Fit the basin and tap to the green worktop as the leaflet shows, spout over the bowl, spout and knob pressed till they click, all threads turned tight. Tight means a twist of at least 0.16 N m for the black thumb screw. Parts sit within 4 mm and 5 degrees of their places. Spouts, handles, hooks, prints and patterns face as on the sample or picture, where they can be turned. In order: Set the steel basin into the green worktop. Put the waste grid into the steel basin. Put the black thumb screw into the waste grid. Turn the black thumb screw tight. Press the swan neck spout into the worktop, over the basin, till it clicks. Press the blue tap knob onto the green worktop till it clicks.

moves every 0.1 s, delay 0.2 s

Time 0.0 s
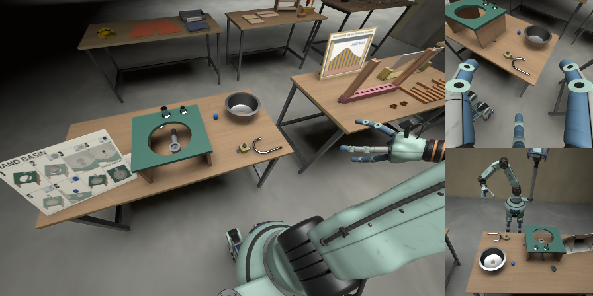C556 R613605325444559558582531547142t500418647i571541647m429541647e582515271

hold
B501501500
B503504500
B505507500
B508511500
B511514501
B513518501
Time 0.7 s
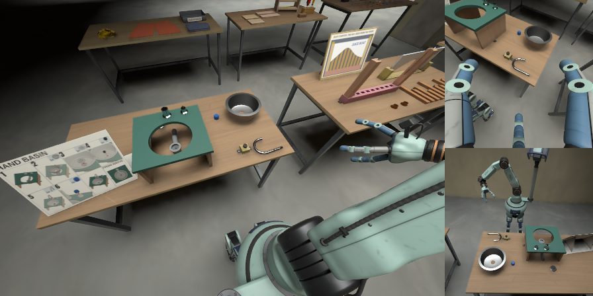C556 R613605325444559558582531547142t500418647i571541647m429541647e582515271

B515521500
B518524500
B520526501
B521529501
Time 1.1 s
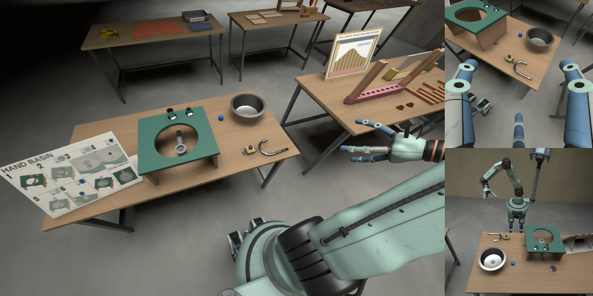C556 R613605325444559558582531547142t500418647i571541647m429541647e582515271

B523531501
B524533501
B526535501
B527537501
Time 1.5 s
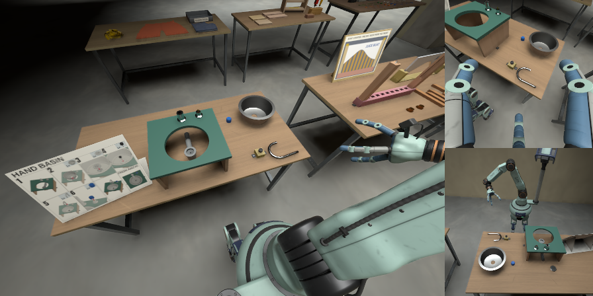C556 R613605325444559558582531547142t500418647i571541647m429541647e582515271

B528537501
B528537501
B528538501
B528538501
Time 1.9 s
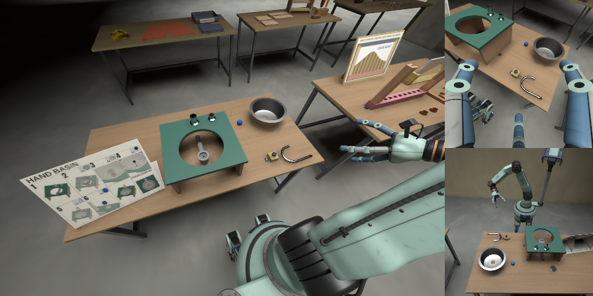C556 R613605325444559558582531547142t500418647i571541647m429541647e583515270

B527538501
B528538501
B527537501
B526536501
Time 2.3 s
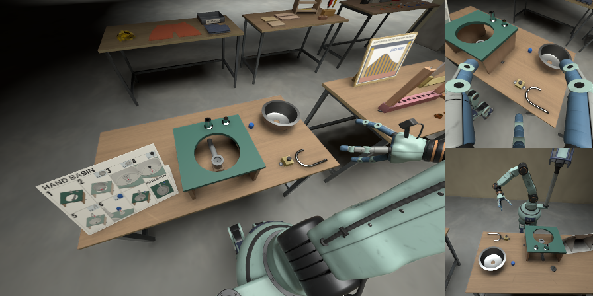C556 R613605325444559558582531547142t500418647i571541647m429541647e582515271

B525534501
B524532500
B522529500
B520527501
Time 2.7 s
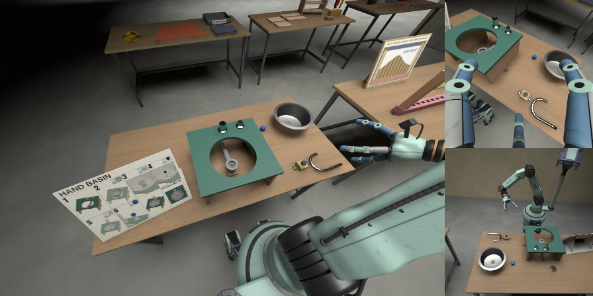C556 R613605325444559558582531547142t500418647i571541647m429541647e583515271

B518525501
B516522501
B514519500
B512515500
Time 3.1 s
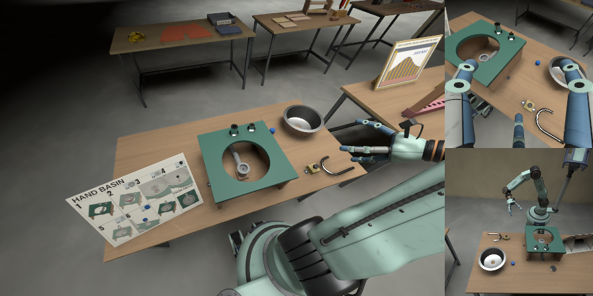C556 R613605325444559558582531547142t500418647i571541647m429541647e582515270

B509512500
B506509501
B504505500
hold
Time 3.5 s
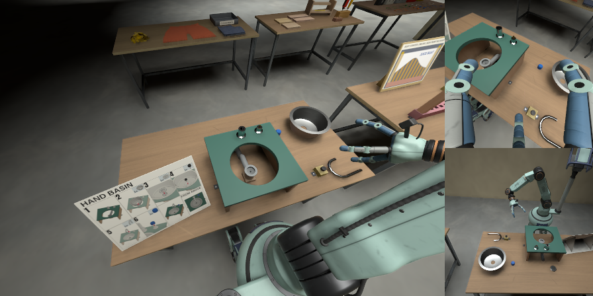C556 R613605324444559558582531547142t500418647i571541647m429541647e583515270

hold
hold
hold
hold
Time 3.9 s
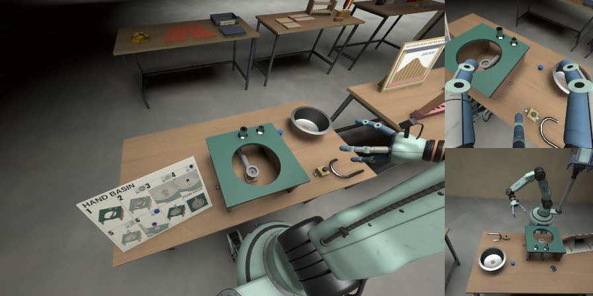C556 R613605325444559558582531547142t500418647i571541647m429541647e582515270

hold
hold
R505505508499500501500t500508500i493496500m507496500
R511512517496500501500t500512500i490494500m510494500
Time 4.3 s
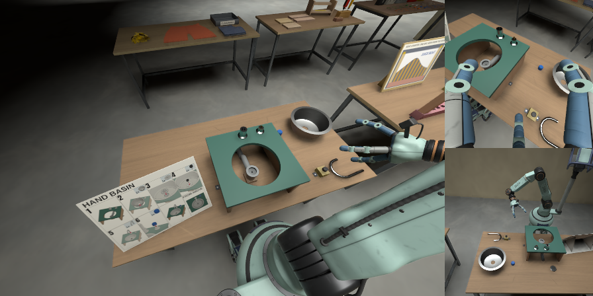C556 R613605325444559558582531547142t500418647i571541647m429541647e582515270

R517519527493502503500t500511500i490495500m510495500
R521523533490506504500t500508499i491495499m509495499
R521523533488509504500t500506500i491495500m509495500
R519521530488511504500t500505500i491494500m509494500
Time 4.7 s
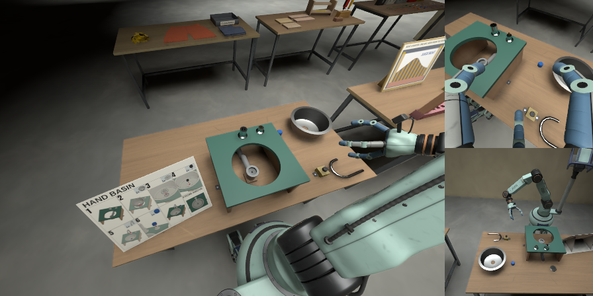C556 R619611333443562554582538543123t500430647i560535647m440535647e588519275

R517519527488513504500t500506500i490494500m510494500
R516518524488514504500t500507500i490494500m510494500
R515517523489514505500t500508500i490494500m510494500
R513517522490515505500t500508500i490494500m510494500
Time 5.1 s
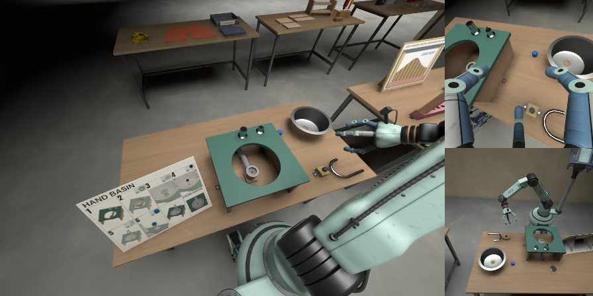C556 R628620346448568551584550520100t500438647i549528647m451528647e596527284

R513516521490516504500t500508500i490494500m510494500
R513515521490515504500t500508500i489494500m511494500
R513516520490515504500t500509500i489494500m511494500
R513516520491516504500t500511500i495497500m505497500
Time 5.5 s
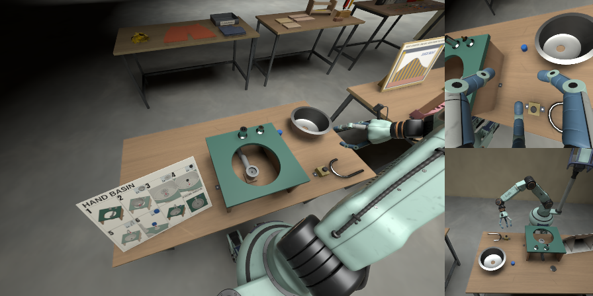C556 R634628356454573551582557493076t500448647i537521647m463521647e599533289

R513516520492516504500t500512500i495497500m505497500
R513517520492517504500t500512500
R512517521493517504500t500503499i494497498m506497498
R513517521493517504500t500514495i480488491m520488491
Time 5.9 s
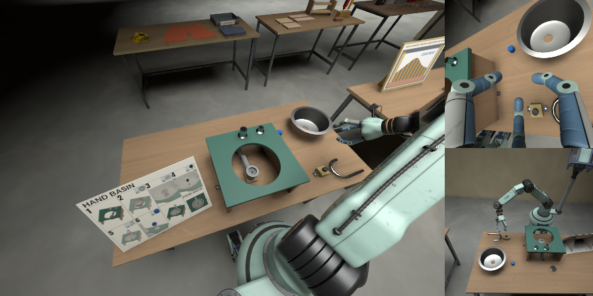C556 R640635365461577551573560466054t500461647i529517647m471517647e602539294

R514519521494517505500t500505499i494497498m506497498
R514520522495517505500t500515496i486492494m514492494
R515522524495517504500t500497503i511506505m489506505
R516524525495517504500i511506504m489506504
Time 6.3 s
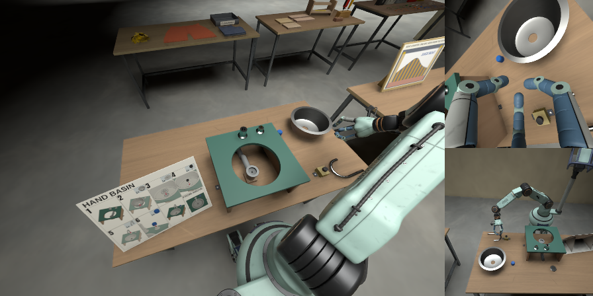C556 R646643375468579552556560443028t500472644i517510643m483510643e605547300

R517529527497516503500t500493503
R517532526498514503500
R512528518499509502500
R507520510499505501500
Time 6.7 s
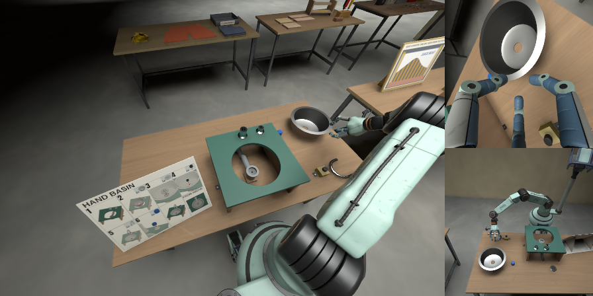C556 R654654386476581554536559428044t500469647i526515646m474515646e609559306

R502511504
hold
hold
hold
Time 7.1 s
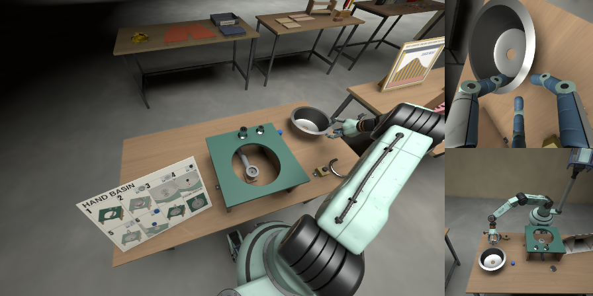C556 R656662390478581554530559425046t500469647i527515646m473515646e611569309

R502508501
R503516502
R501519505
R498518508
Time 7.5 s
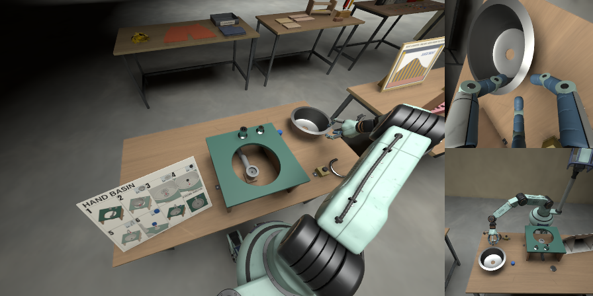C556 R657664390478581554530559425046t500469647i527515646m473515646e611570309

R497515510
R496513510
R496511510
R497507509
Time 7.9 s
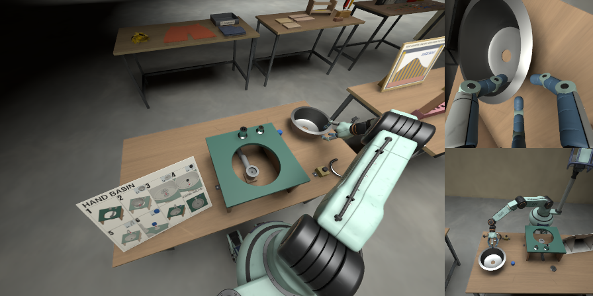C556 R656671394478581554530559425046t500469647i527515646m473515646e612577311

R498504505
hold
hold
Rt500506500i496498500m504498500
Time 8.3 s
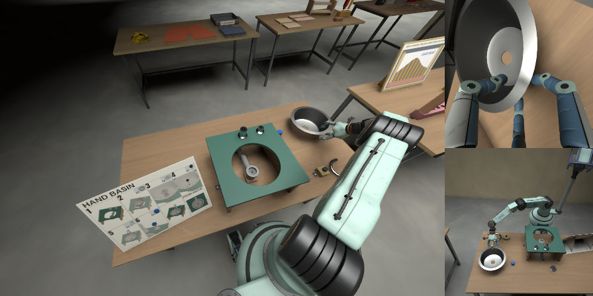C556 R655674397478581554530559425046t500469647i527515646m473515646e612582313

hold
Rt500506500i496498500m504498500
Rt500506500i496498500m504498500
Rt500505500i496498500m504498500
Rt500506500i496498500m504498500
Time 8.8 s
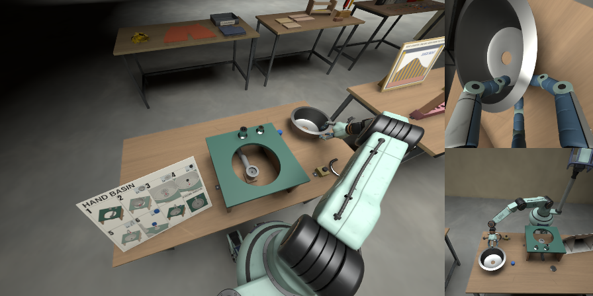C556 R655674397478581554530559425036t500475647i523513646m477513646e612582313

Rt500506500i496498500m504498500
Rt500505500i496498500m504498500
Rt500506500i496498500m504498500
Rt500501500i496497500m504497500
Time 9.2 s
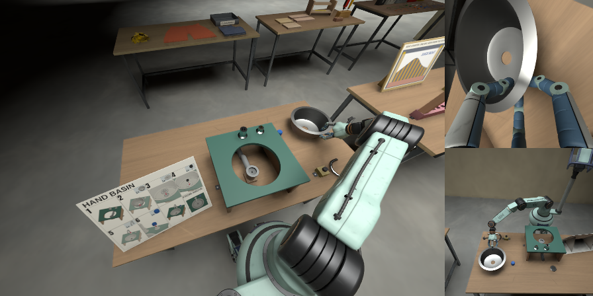C556 R655674397478581554530559425024t500483647i519511646m481511646e612582313

Ri496497500m504497500
Ri496497500m504497500
Rt500500499i496498500m504498500
Ri496498500m504498500
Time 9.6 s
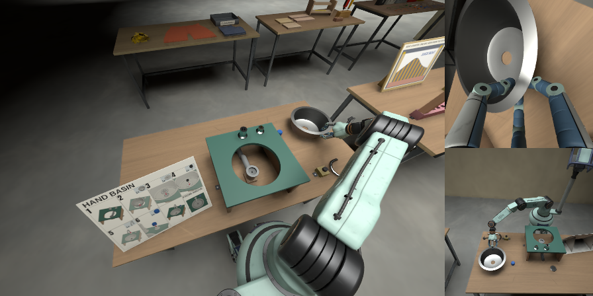C556 R655674397478581554530559425016t500484647i514508647m486508647e612582313

Ri495498500m502499500
Ri495497500m500500499
Ri495497500
Ri495497500m499500500
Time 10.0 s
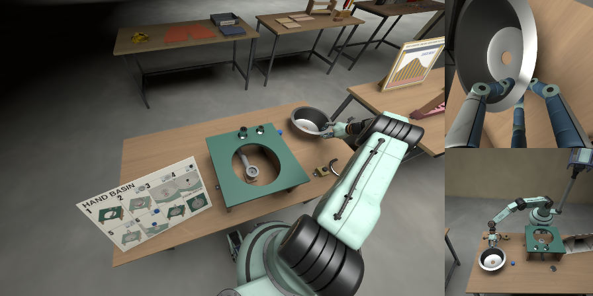C556 R655674397478581554530559425011t500483647i509506647m489507647e612582313

Rt500507497i492495495m509495496
Rt500521489i477486480m525485483
Rt500531479i466479463m535479467
Rt500533476i465478459m535479463
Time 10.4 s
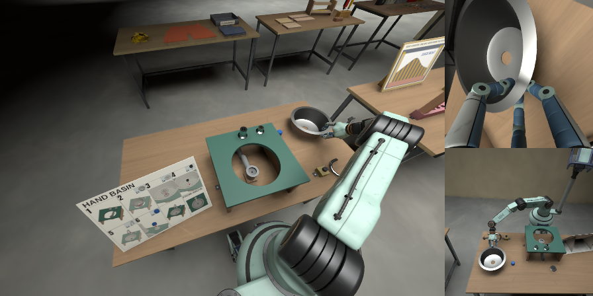C556 R655674397478581554530559425005t500484646i504504646m491506645e612582313

R500498500t500534476
R500490500
R499480500t500533476
R498469499502498500500
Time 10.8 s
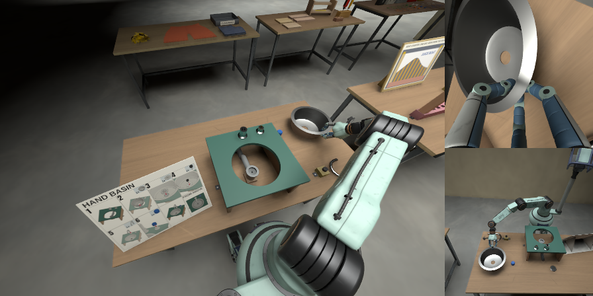C556 R655674397478582553530558424002t500486646i504504645m495504643e611581313

R497459497502496501500
R493453493502494501500m533480465
R488451490502492501500
R482453487502491501500
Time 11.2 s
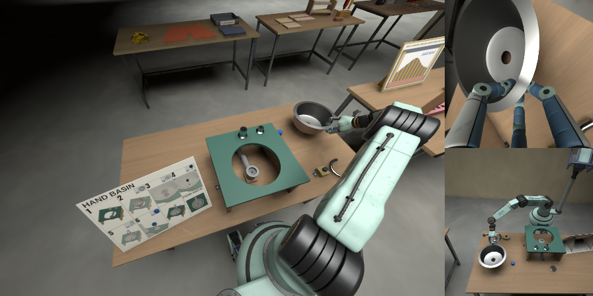C556 R653660396477582553533558425001t500486646i503504645m494504643e610573312

R478456484501490501500
R475459481501488501500
R472463479501487502500
R469465477502486502500
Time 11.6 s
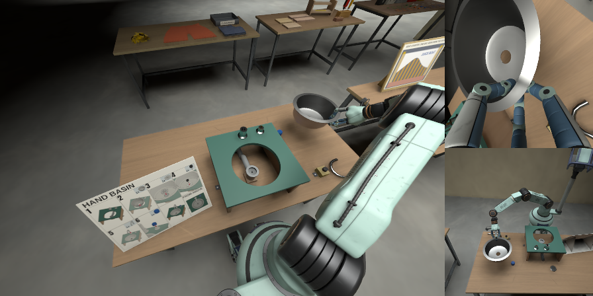C556 R645640390470582549544557431001t500486646i503504645m494504643e604556307

R468468475502485501500
R466471474501484501500
R464473473501484502500
R463476473501484502500
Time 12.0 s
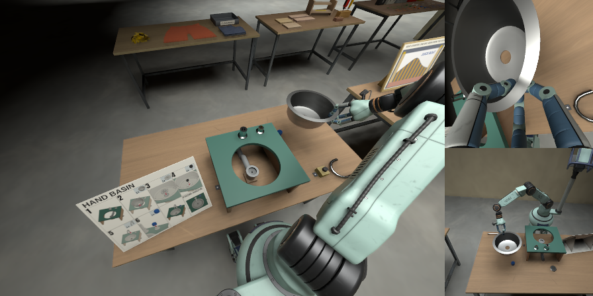C556 R631626379461582542558557442001t500486646i503504645m494504643e597541302

R462479473501484502500
R461481472501483502500
R460483471500483502500
R459485470500484502500
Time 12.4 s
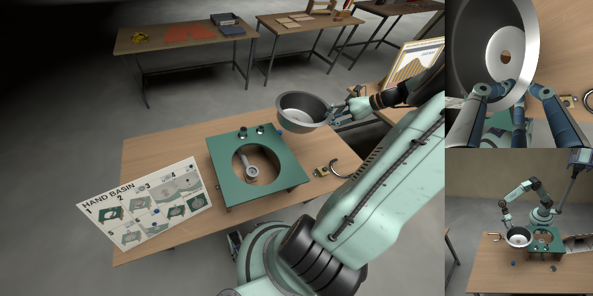C556 R614617367452582531569557457001t500486646i503504645m494504643e587530296

R459488471501485503500
R459491471501486503500
R459493470500486502500
R459496469500487502500
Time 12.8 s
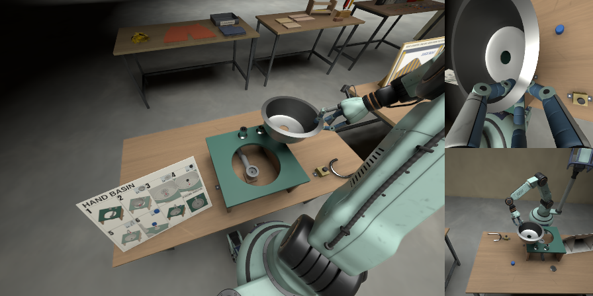C556 R596611354446582520577557474001t500486646i503504645m494504643e577521290

R458500469500488502500
R459505470500490502500
R461510472500491502500
R468518477500493502500
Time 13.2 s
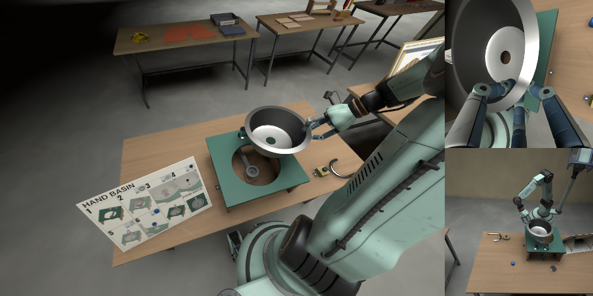C556 R578611341444582509581557488001t500486646i503504645m495504643e565514282

R478523483499495503500
R488521490
R496515496500499502500
R499507499
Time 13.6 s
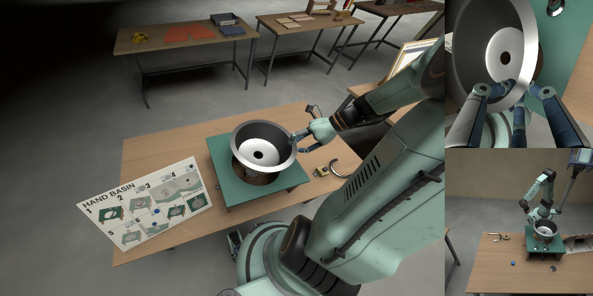C556 R566619332443582504582558495001t500486646i504504645m495504643e560511279

hold
R500499500
hold
R501501500
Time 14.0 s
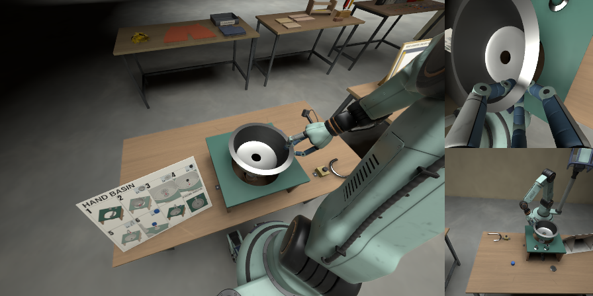C556 R565622332443582504582557496001t500486646i503504645m494504643e561512280

R501507498501500499500
R501515497501500495500
R501523496501499494500
R501530497501499496500
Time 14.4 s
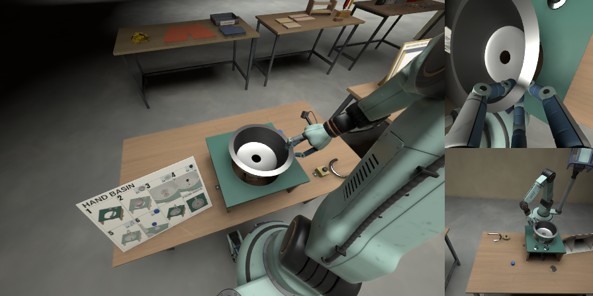C556 R565625331445584504584555496001t500486646i503504645m495504643e561512281

R501532499500500499500
R501530499
R500524499
R500518499
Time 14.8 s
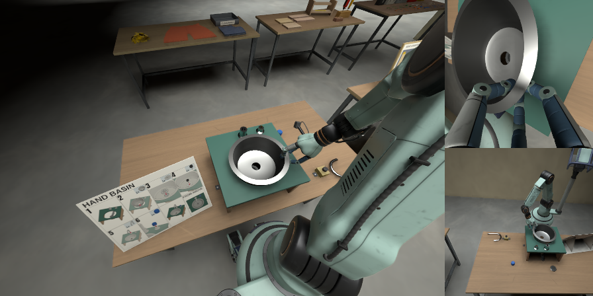C556 R566639330451587504587549497001t500486646i504504645m495504643e563515286

R500514500
R501510500
R500505499
hold
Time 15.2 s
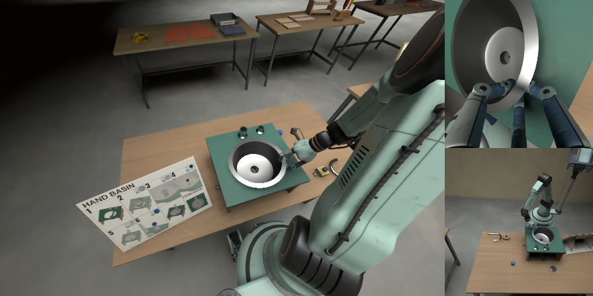C556 R566647330451587504587549497001t500486646i504504645m495504643e567519292

R500500500500500501500i465479461
hold
hold
R500501500500500500500t500526483i471483472m527484476
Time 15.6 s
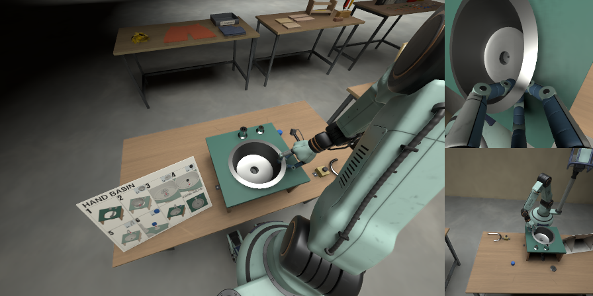C556 R566647330451587504587549497001t500486646i503503645m494504643e567519293

R501501500t500510496i489493493m510494494
R502500500t500499500i501501500m499501500
R502499500t500497500i503502500m498502500
R503499500t500496499i504504500m497503500
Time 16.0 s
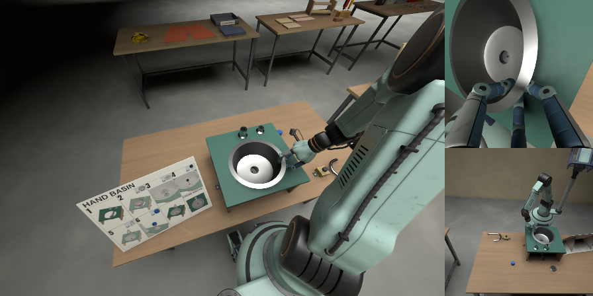C556 R566647330453588504588547497002t500484647i504502645m494503644e567519292

R503499500t500484499i519512501m485509501
R505499500t500469498i534520500m473516502
R507499500t500474499i540522499m467519501
R508499499t500488500i536521498m468519501
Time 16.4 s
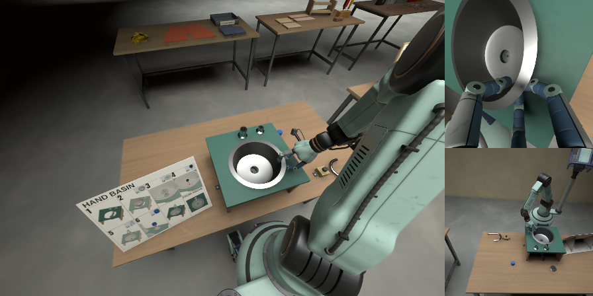C556 R567647330452587504587549497022t500473646i512508644m486508644e567519292

R508500499t500500501i528519498m473518500
R509500499i519515499m479516500
R509498500i511511501m484514501
R502492504502498499500i504508501m490512501
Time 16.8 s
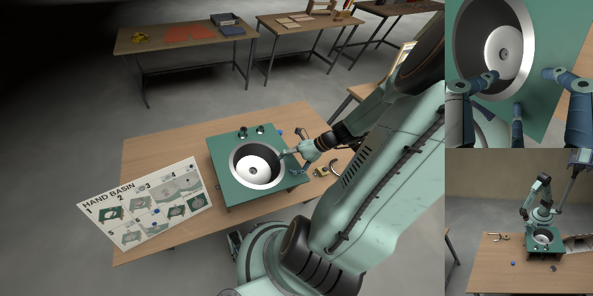C556 R571645330452587504587549497081t500455646i548524642m458520644e569519292

R492485509504495498500i497503502m496509501
R479480517504490496500i487493503m507500502
R469478525504486494500i485490503m513492502
R464479531504485494500i487491502m513491501
